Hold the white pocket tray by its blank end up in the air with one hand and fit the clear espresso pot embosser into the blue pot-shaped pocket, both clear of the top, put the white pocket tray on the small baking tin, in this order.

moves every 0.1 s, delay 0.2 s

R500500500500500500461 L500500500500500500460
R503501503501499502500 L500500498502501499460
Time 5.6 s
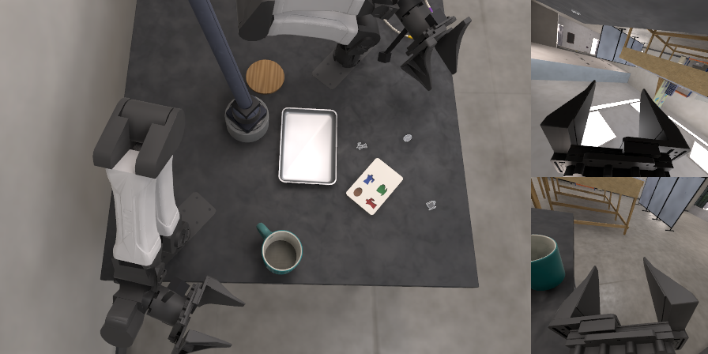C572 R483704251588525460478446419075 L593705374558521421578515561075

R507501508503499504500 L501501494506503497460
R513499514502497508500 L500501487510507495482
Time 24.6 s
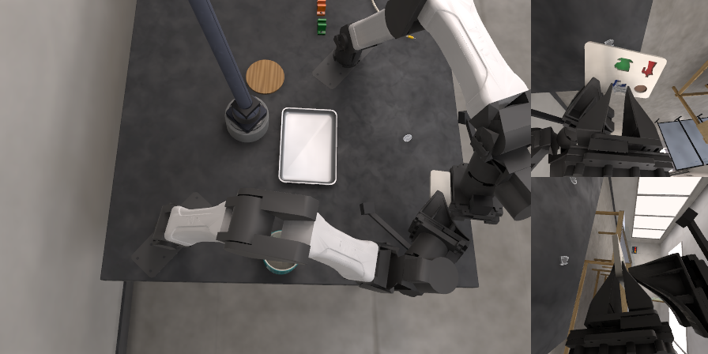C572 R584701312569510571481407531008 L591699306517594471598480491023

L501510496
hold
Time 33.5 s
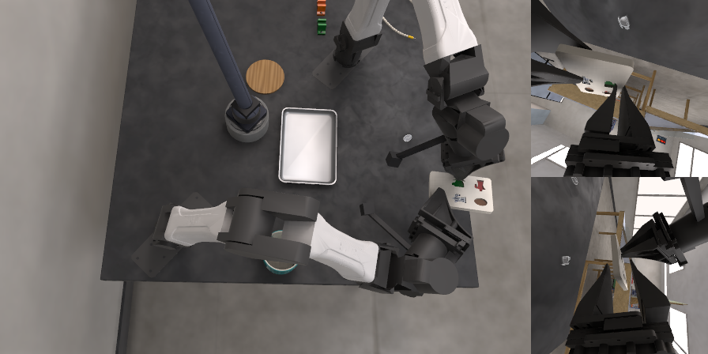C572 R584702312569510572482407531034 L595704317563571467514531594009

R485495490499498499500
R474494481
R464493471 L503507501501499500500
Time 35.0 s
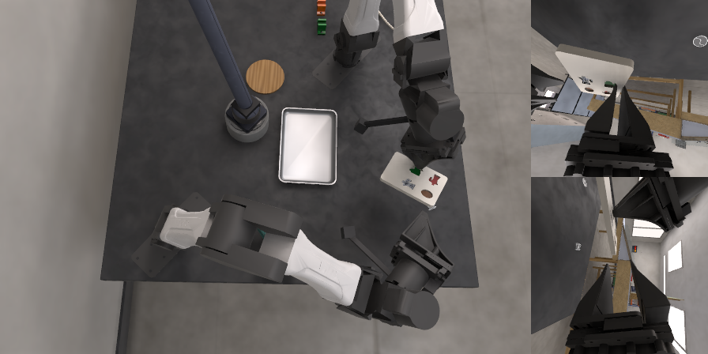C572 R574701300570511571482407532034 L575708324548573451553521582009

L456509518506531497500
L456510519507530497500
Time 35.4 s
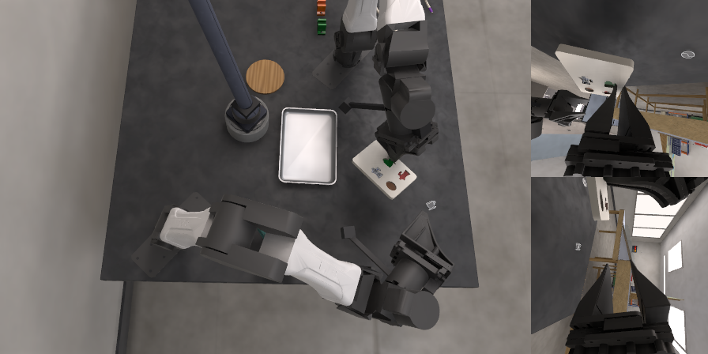C572 R574701300570511571482407532034 L562710329535574443574515566009

L455511521507530497500
L456511521507530497500
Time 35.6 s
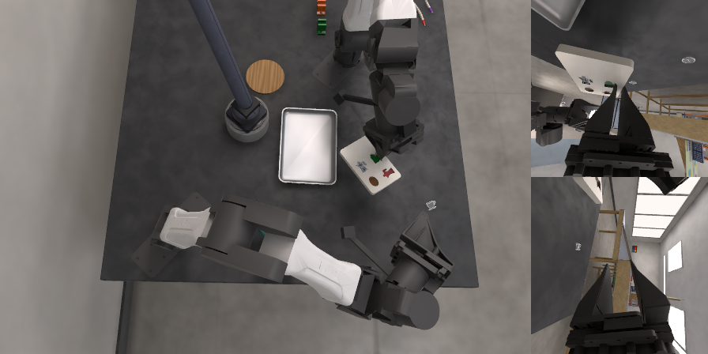C572 R574701300570511571482407532034 L556712331528576441583512555009

L457510520506530497500
L458511521506529497500
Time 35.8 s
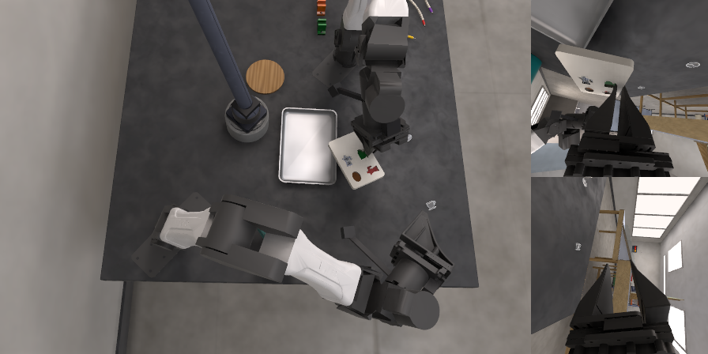C572 R574701300570511571482407532034 L549713333521577440590510544009

L460512518505528497500
L461514514504526498500
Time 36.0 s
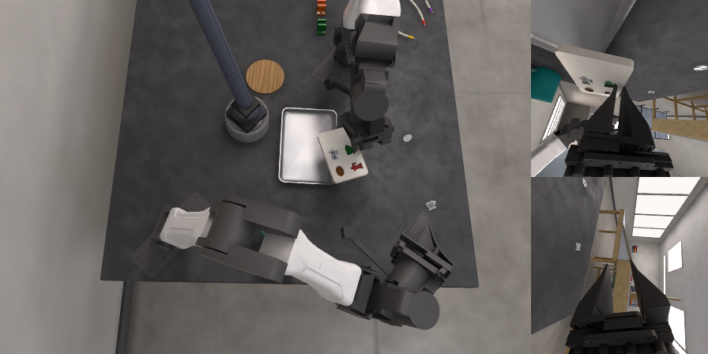C572 R574701300570511571482407532034 L543714336514579440595507531009

L466517510503522499500
L474520505501516499500
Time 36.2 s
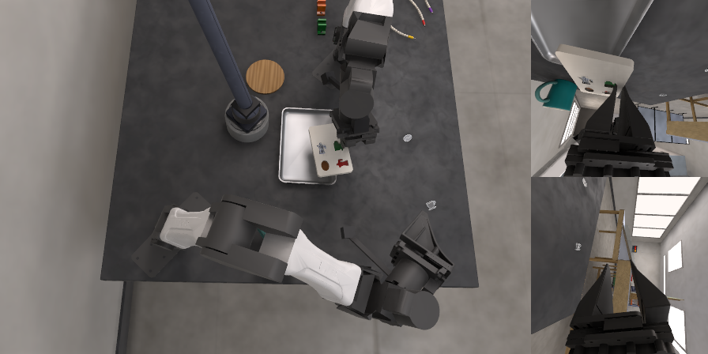C572 R574701300570511571482407532034 L537716338507580440598505518009

L483521503501511500500
L491519502501506500500
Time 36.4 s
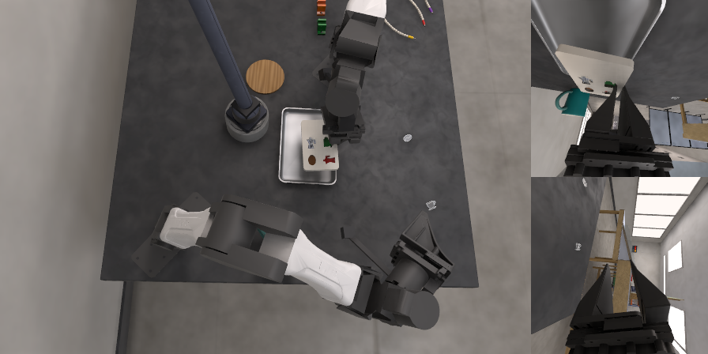C572 R574701300570511571482407532034 L531718340501581442600504507009

L496513501
hold
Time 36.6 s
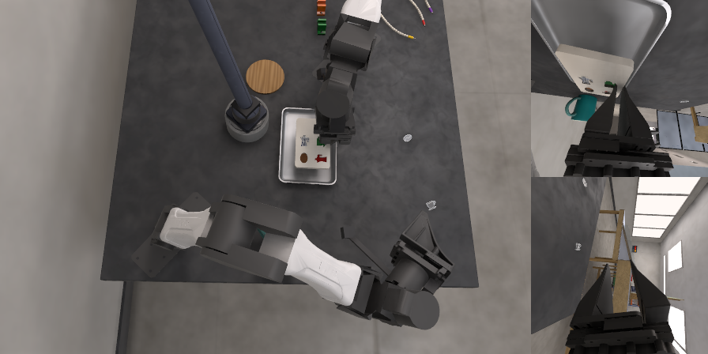C572 R574701300570511571482407532034 L529721341498582443600503501009

L496504498499502500500
hold
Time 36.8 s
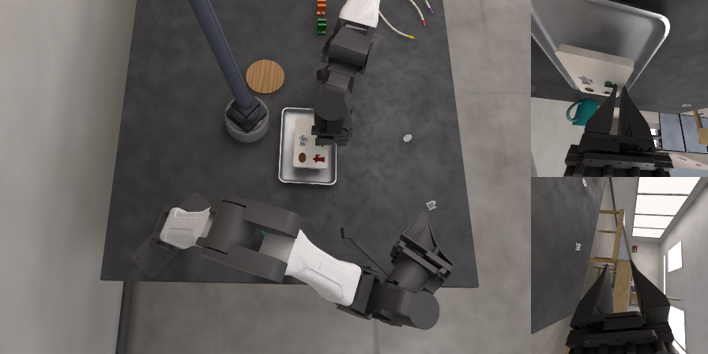C572 R574701300570511571482407532034 L528723342497583444600503499009

hold
hold
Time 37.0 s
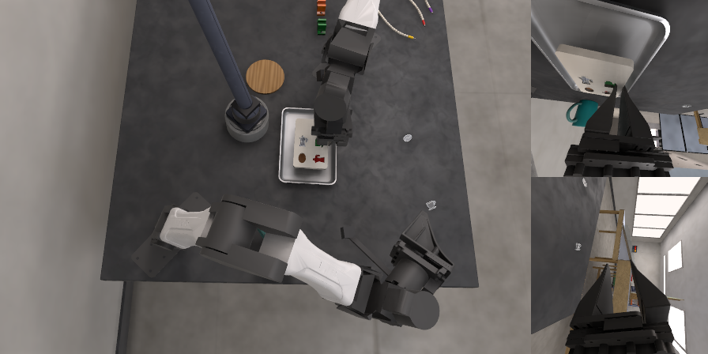C572 R574701300570511571482407532034 L528724342497583444600503499009

hold
L498502498497499501500
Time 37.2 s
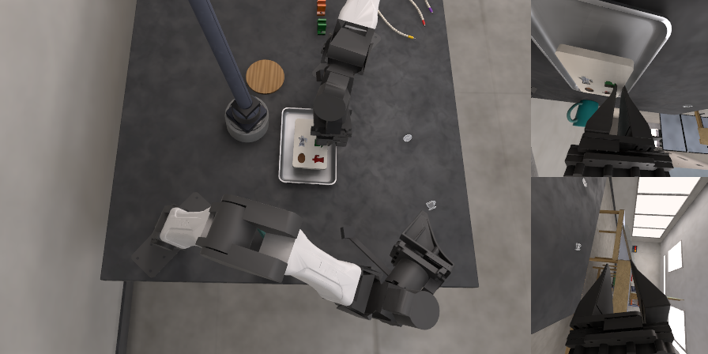C572 R574701300570511571482407532034 L528724342497583444600503499009

L498502497495497501500
L497505498495496501500
L496508499495496501500
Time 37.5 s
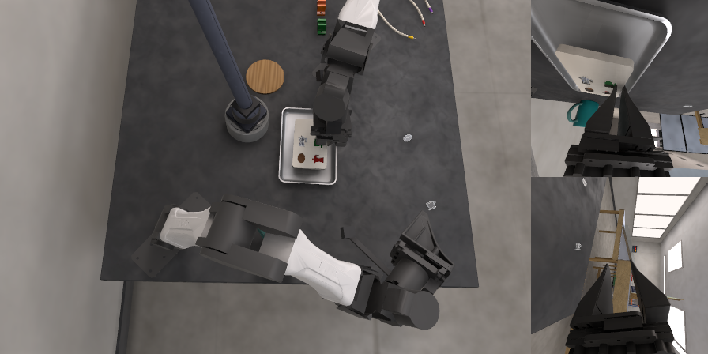C572 R574701300570511571482407532034 L528724342497583444600503499009

L496510499496497501500
L497511499497498501500
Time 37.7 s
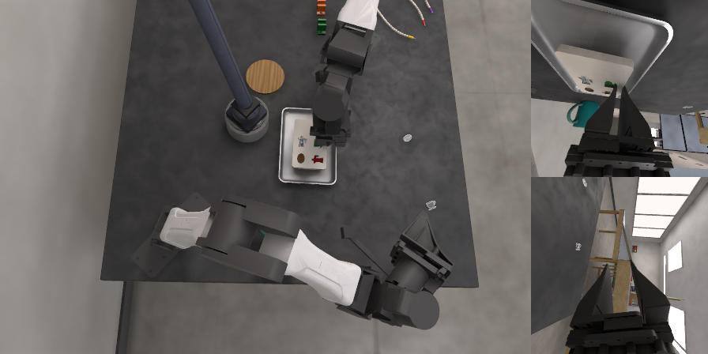C572 R574701300570511571482407532034 L528725343498582443600503499009

L499510500499498500500
L499508499
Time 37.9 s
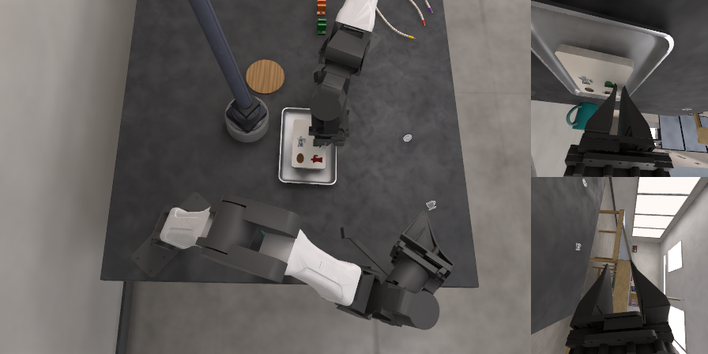C572 R574701300570511571482407532034 L527727343498582443600503500009

hold
hold
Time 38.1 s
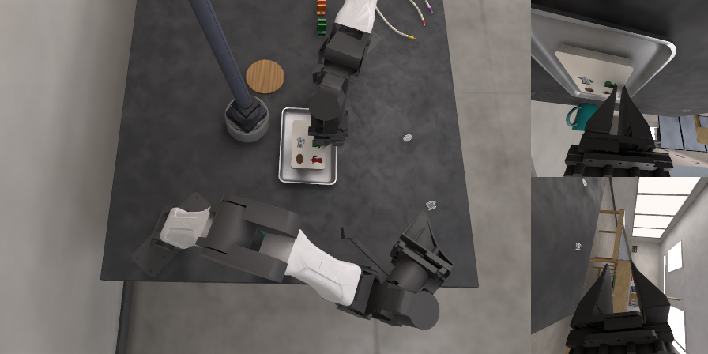C572 R574701300570511571482407532034 L527728343498582442600503501010

hold
L502507503
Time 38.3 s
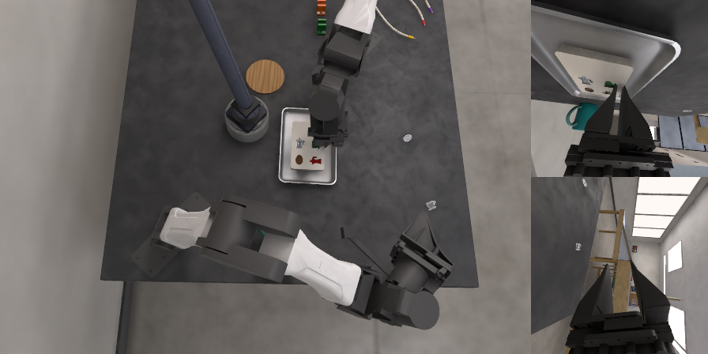C572 R574701300570511571482407532034 L527728343498581442600504501010

L502507503501499499510
L502507503501499499506
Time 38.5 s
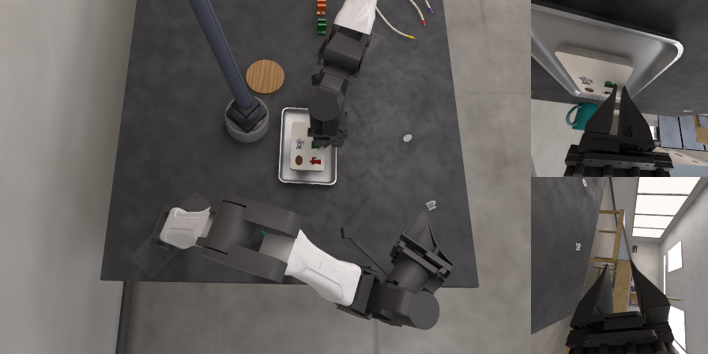C572 R574701300570511571482407532034 L527728343498581441600504501010

L502504503
L502496503
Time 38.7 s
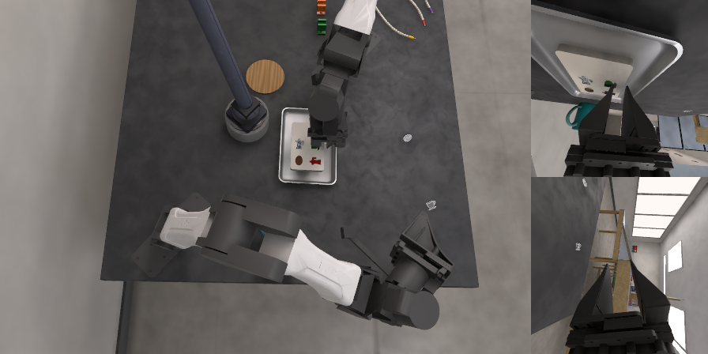C572 R574701300570511571482407532034 L527728343498581442600504501020

L503487505
L505478511503499498500
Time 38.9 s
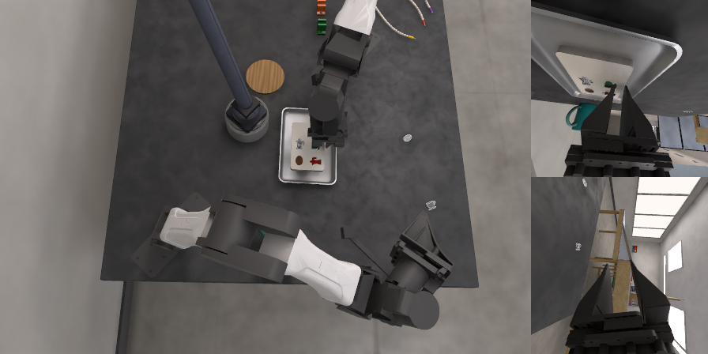C572 R574701300570511571482407532034 L527728343498581442600504501016

L507468517504499498525
L510458524505499497500
